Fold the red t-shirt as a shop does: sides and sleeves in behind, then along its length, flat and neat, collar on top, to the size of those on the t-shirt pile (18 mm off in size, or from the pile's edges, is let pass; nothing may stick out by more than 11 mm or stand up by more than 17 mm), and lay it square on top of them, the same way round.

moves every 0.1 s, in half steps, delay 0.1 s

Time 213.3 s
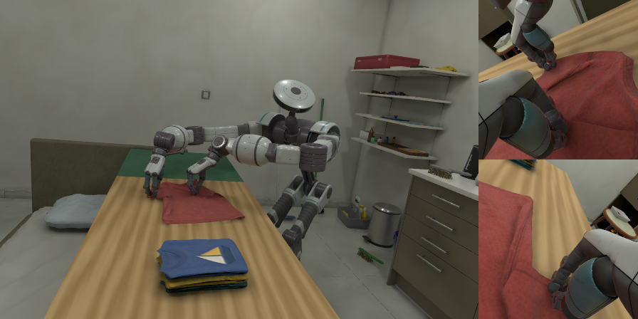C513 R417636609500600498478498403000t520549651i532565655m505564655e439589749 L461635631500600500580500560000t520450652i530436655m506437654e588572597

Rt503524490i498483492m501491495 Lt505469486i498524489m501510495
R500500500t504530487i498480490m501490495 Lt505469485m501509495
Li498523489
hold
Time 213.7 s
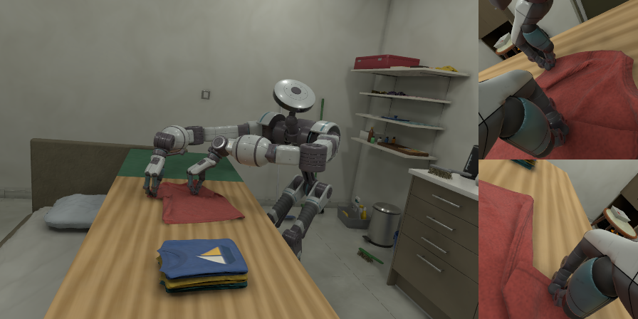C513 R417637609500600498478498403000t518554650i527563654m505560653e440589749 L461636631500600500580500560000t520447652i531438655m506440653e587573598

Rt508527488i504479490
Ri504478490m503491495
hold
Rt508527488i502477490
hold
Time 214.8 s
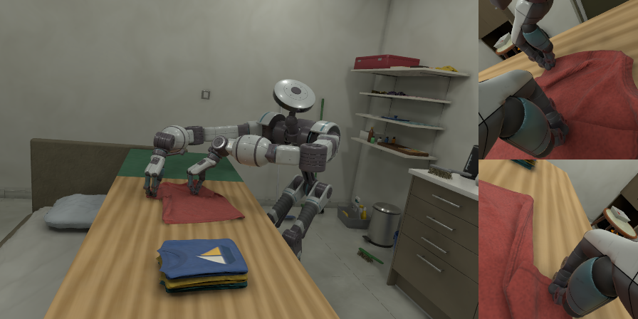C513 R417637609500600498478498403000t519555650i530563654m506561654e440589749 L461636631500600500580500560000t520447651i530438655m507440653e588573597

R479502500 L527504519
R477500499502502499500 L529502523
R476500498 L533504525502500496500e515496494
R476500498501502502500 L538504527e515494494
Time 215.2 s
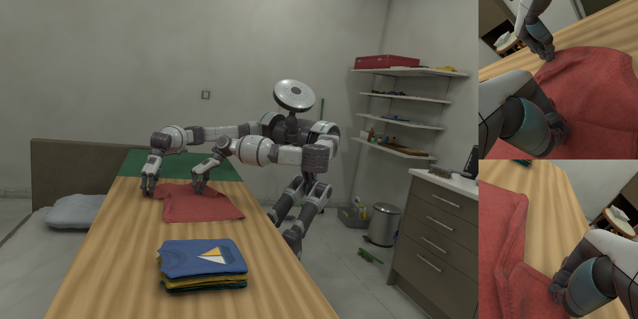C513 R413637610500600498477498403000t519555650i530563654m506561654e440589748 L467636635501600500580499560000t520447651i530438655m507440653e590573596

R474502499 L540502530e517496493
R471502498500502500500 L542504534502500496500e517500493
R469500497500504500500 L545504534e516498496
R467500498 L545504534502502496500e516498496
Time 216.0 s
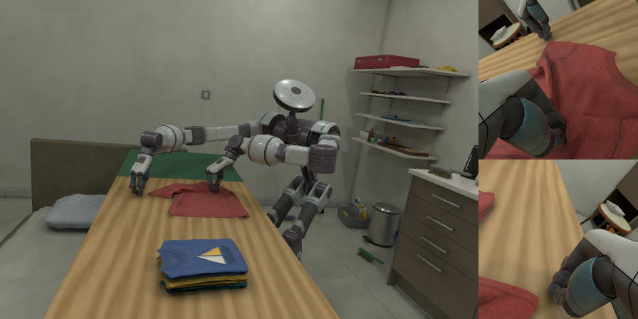C513 R401637609500600499475499403000t519555650i530563654m506561654e441588743 L484636648503600503580495560000t520447651i530438655m507440653e597572594

R468500500498504501500m501491494 L549504534502500495500e511500496
R469500502 L548504535503500494500e510500497
R469500502 L547506533e511500496
R469500499500502500500t505524489i499481490m499492495 L544506533502500496500e510500497
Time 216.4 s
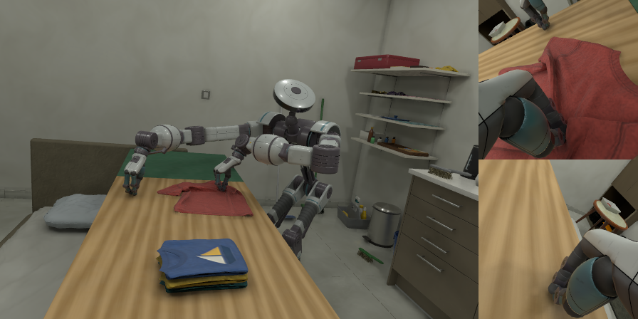C513 R394637609500600498472498404000t519555650i530563654m507562654e442588741 L494636655506600504579493560000t520447651i530438655m507440653e600572593

R472500500501504502500t504517492i500485493m499495496 L542506529502500496500
R474498499t503509496i501490496m499497498 L539506528504502495500
R475500500t502502499i500495499m501500500 L538506527
R477500499500502500500t500494501i498501500m500502501 L534506524502500495500
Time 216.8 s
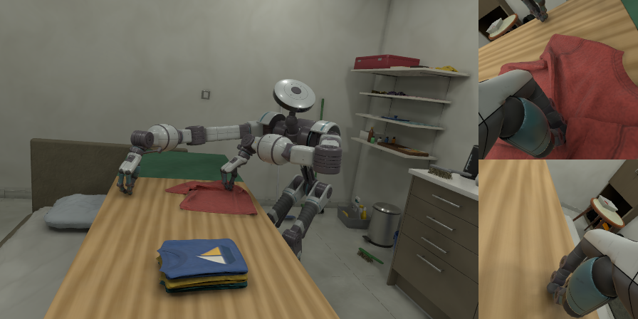C513 R389637609499600498470498404000t520556650i533563654m505563653e443587737 L502636661507600506579491560000t520447651i530438655m507440653e602572593

R479500500t500494501i499501500m500502501 L531506522
R482500501500502500500 L525506520502500496500e500498500
R485500502 L523504517e503496498
R487484501t501504499i499497499m500498499 L519494510502500496500
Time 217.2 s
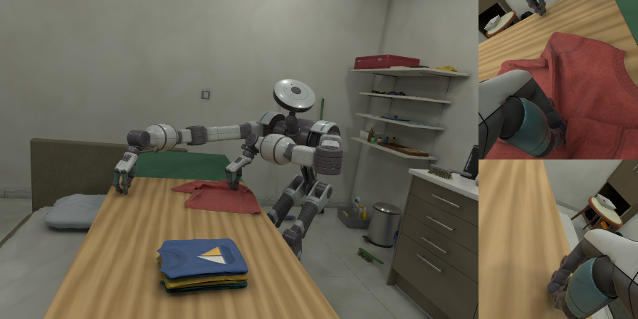C513 R384637609500600498470498405000t519550651i532565655m505565655e444587735 L508636665509599507579489560000t520447651i530438655m507440653e603572592

R490468499t503518494i499488495m501494497 L515480503
R494452501500504500500t505529487i498480491m501490495 L511464499
R500450504500510500500t504522490i498485493m501493496 L509454495
R501444511500514500500t504513495i502489496m501496498e490470522 L507448484500502500500e522466499
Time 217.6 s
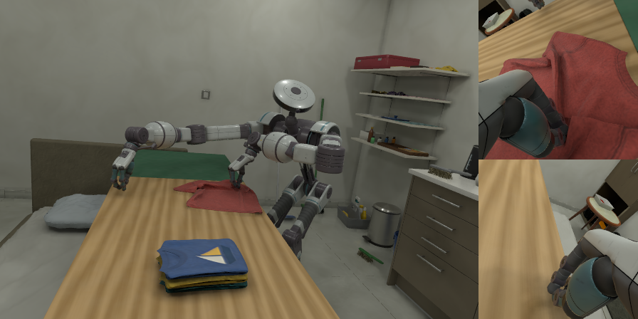C513 R382632609500600498468499405000t518554650i529563654m505562654e444584734 L511632666510599508579487560000t520447651i530438655m507440653e605570592

R504448516500514500500t504505497i505494498m500498499e486470528 L506448474498502501500e532464496
R508452518500514500500t501497500i499500500m500501500 L503450461
R514460520500514500500t500494501i499503501m500502501 L502456460498502501500t505475489i498518491m500506497
R514470520500512500500m500502501 L500464456
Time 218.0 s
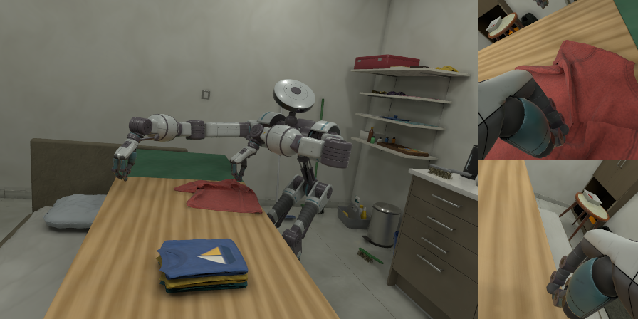C513 R383621612499600498459498409000t519553650i532563654m505563654e442579739 L512622662509599507580488559000t520447651i530438655m507440653e610563591

R513478518500508500500 L500472463498502501500
R509488511t501504499i499497499m500498499 L501486477t503480491i495513493m500504497
R504496502500502500500t503518494i498488495m501494497 Lt502487494i495508496m500502498
Rt505529488i498480490m501490495 Lt501492496i496505497m500500499
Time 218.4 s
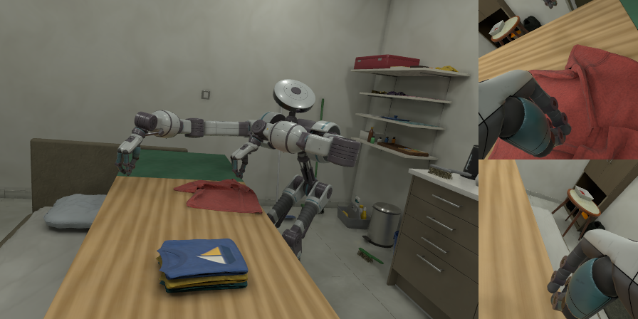C513 R385616615499600498453498412000t520550650i532564655m505564654e440577745 L513616654509599506581489558000t521445651i534439654m506440653e617561590

Rt504525489i498483491 Lt501500499i499502499m500498501
R501500502t505519491i503485493m501494497 L498500501t500504501i500499501m499497502
R511500507500504500500t504508496i502494497m501500499 L498500504
R521500513500508500500t500486502i497514503m500512502 L498504508
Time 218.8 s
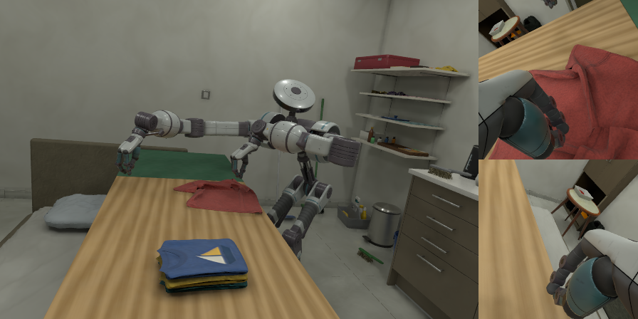C513 R386616615499600498453498412000t520559648i535558652m504562653e439577745 L512616654509599506581489558000t520448651i532436655m505437654e617561590

R530500517500510500500t499473504i499524504m499515502 L497506511i500501499
R539500519500512500500t500472505i501523504m498518503e490494535 L495508512500498500500t502489496i499508496m501504498
R542502522502514499500t500483502i500513501m501511500 L495508512t504476489i499516492m501508495
R548502523501516497500t501495501i499504499 L496510514t504474488i497518491m501509495
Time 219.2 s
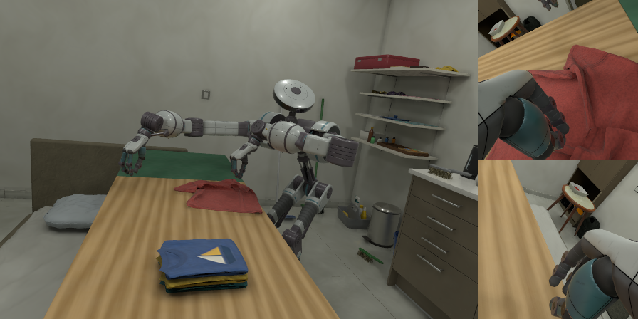C513 R391616618498600498447498415022t519537651i533581656m504578656e438577751 L512617656509599506580489559000t519449651i532437654m505436654e615562590

R550504527499518498500i498500499 L496510514t503483492i497511495m501506497
R555506528500518500500t501501501 L495512515t502495498i496501500m501503499
R558506529502520499500t501501501i499499500 L495512516t500503501i497497502m501501500e485500502
R560508528502520499500m500499500e495496528 L497514515t500510503i499494502m500499501e484500504
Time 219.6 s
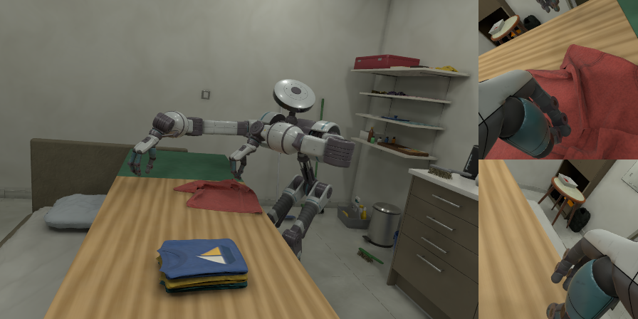C513 R401616624498600498437497423032t520531652i531584655m505583655e436577759 L511619659509599506580489559000t519441648i534441653m505437654e611563591

R561508530502522499500e496494525 L496514514500498500500i500495502m500498501e487504501
R563510531502522499500t501501500e497498523 L498516513t500509502e486508503
R562510529501522497500i499499499e498502517 L498516513t500509502i501496502
R564512528501522497500t501501500e499502510 L499516510t499505501
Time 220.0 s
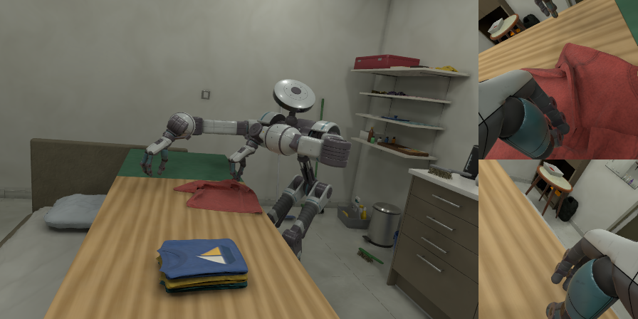C513 R414618630498600498426497433030t520532653i531583655m505582655e435577765 L510622662509599506579489560000t519447650i533435655m505436655e608563591

R565512530502522499500 L500518509t501489496i499508496m500504498
R567512529503520498500 L500518509499500503500t504476491i498517492m501508496
R564512528503520498500 L500518509t505471487i497519490m501510494
R563516526502520496500 L499518507t503482492i497510495m501507496
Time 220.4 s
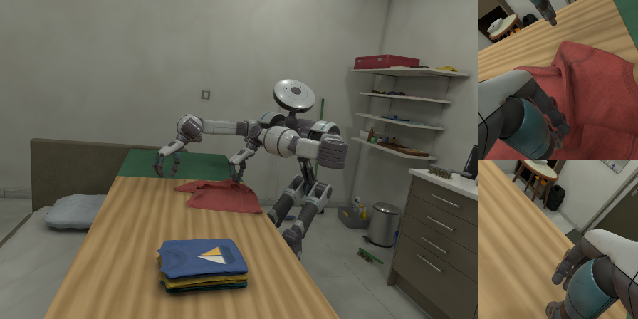C513 R427620636498600498416498446029t521533653i530582654m505582655e435578767 L510625664508599506580490560000t519445649i534441653m505437654e606566592

R555520524501518497500e502504495 L500516504t503492497i500506498m501505498
R545522518502516499500 L500516504t504499499i503502500m501503499
R533522513503514498500 L500516504t501506501i500496502m501500500
R526526509503512498500 L502516503t500510503i500493503m500499501
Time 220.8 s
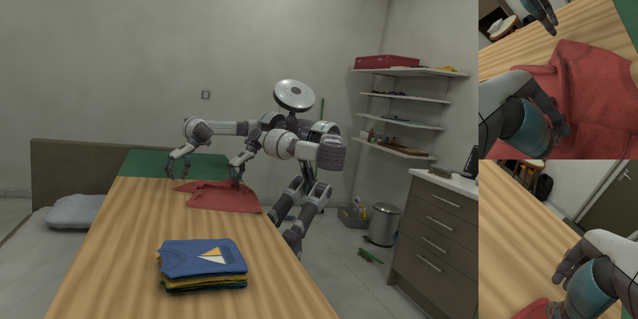C513 R438624642499600499410498457029t521533653i530582654m505582655e435579767 L510629665507600506580491560000t518442648i534441653m504436654e605568592

R516532505502508499500 L501512502498500501500
R511538503 L499510503i500497501
R506528503 Lt501496499i499504498m501502499
R501512502 Lt503482494i498513494m501506497
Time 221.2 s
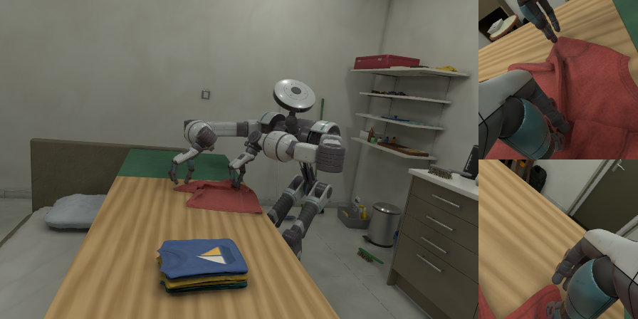C513 R442630643500600500407500463029t521533653i530582654m505582655e436583765 L510632666507600505580491560000t518451651i534435656m504435655e604570592

Lt505471488i497520490m502510494
Lt504476489i497515492
Lt504485494i502511495m501506497
Lt504493497i502506498m501504498
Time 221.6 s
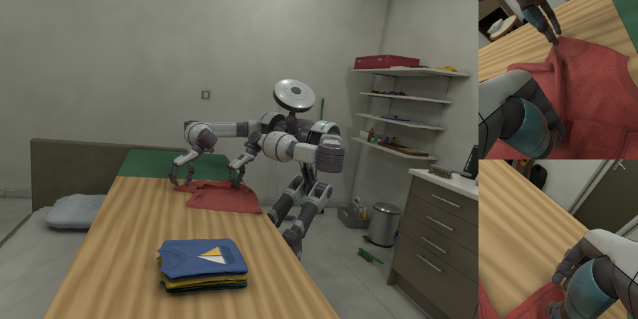C513 R443632643500600500407500463029t521533653i530582654m505582655e436583765 L510632666507600505580491560000t516444649i529439654m504436654e604570592

R500502500 L500502500t502495498i496502500m501506498
R500506500 L500504500499500503500t504483492i496511495m502510495
R502510499 L500508500t506479490i497516492m502512494
R502514499499500503500 L501510502498500504500i495512494
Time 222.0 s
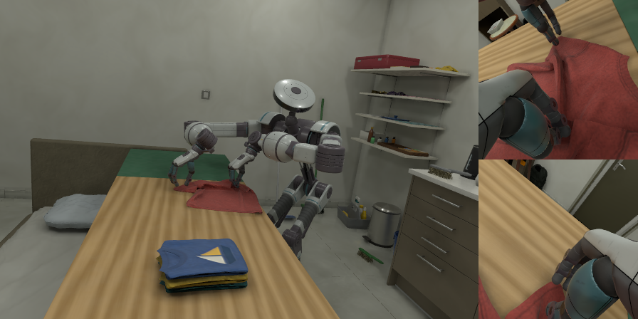C513 R443632643500600500407500463029t521533653i530582654m505582655e436584765 L510632666507600505580492560000t519441648i535445652m504436655e604570592

R502516499 L501512502t505481491i496512494e497502502
R503518501 L502514503498500504500t508480491i501516492e497502502
R503516501498500501500 L499512503498500504500
R503514501e500500500 L499510503t511478491i502516492m504513493
